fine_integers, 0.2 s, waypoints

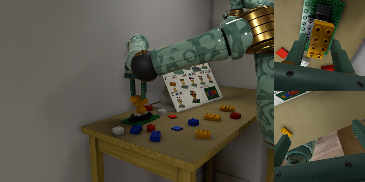R 543 -361 1135, 0 0 -100, 0 -100 0, 110. L 565 279 912, 0 0 -100, 96 27 0, 43. Base. Camera -269 876 1134, 80 -57 -19, -58 -81 -2
54307,-36112,113456,-31413,5,14,11000,56521,27861,91158,-18912,-25030,-3,4333,0,0,0

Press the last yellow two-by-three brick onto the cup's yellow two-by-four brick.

54291,-36131,113433,-31408,10,15,11000,56304,27865,92884,-18916,-25027,-18,4333,0,4,-1
